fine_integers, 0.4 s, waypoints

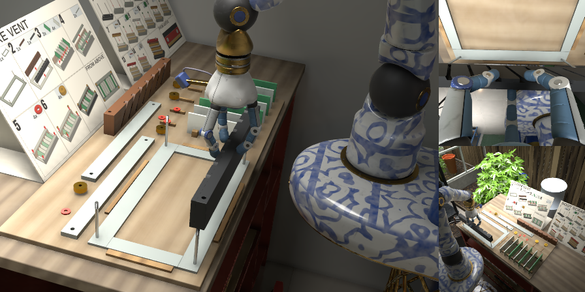R 341 180 160, -6 1 -100, -48 -88 2, 42, tips 0 -33 147, 27 17 146, -19 11 149. Camera 147 1092 707, 19 -84 -51, -96 -28 9
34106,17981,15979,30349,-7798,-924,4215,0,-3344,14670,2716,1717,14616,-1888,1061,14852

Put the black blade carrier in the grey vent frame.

34596,18578,15747,30477,-7683,-805,2703,0,-3064,14589,2164,1840,14484,-718,404,14326
